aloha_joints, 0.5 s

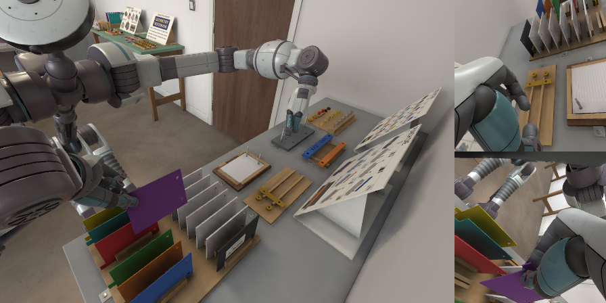R joints 111 43 -51 108 -52 98 77, 608 -83 207, 18 50 -85, -97 26 -5, 0, tips 22 49 152, 26 65 154, 9 55 79. L joints 130 75 -81 87 120 -81 -54, 713 488 161, 0 0 -100, -38 93 0, 12, tips 24 -35 133, 26 -81 135, 8 -54 93. Torso joints 273. Base. Camera 948 -196 584, -47 63 -62, 77 64 6
[2.268, 1.303, -1.410, 1.526, 2.099, -1.406, -0.947, 0.10, 0.024, -0.035, 0.133, 0.026, -0.081, 0.135, 0.008, -0.054, 0.093, 1.929, 0.753, -0.886, 1.881, -0.901, 1.704, 1.347, 0.00, 0.022, 0.049, 0.152, 0.026, 0.065, 0.154, 0.009, 0.055, 0.079, 0.273, 0.000, 0.000, 0.000]

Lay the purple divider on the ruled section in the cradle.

[2.268, 1.303, -1.410, 1.526, 2.099, -1.405, -0.947, 0.10, 0.024, -0.035, 0.133, 0.026, -0.081, 0.135, 0.008, -0.055, 0.092, 2.004, 0.615, -0.967, 2.064, -1.227, 1.581, 1.414, 0.00, 0.024, 0.065, 0.146, 0.028, 0.048, 0.147, 0.009, 0.055, 0.079, 0.273, 0.000, 0.000, 0.000]
